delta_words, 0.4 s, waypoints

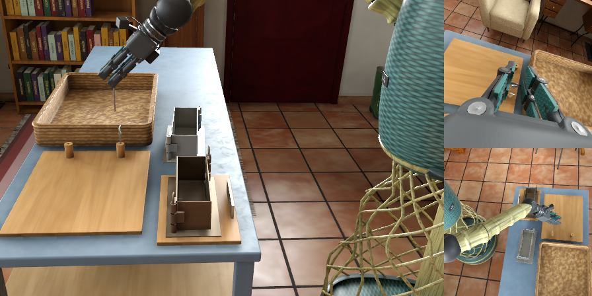R -267 386 1147, -70 71 -3, -6 -2 100, 21. Camera 1459, 2 45 89, 100 -4 0

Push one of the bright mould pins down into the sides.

R right 98 down 19 near 3 cw 1 tipright 1 close 21
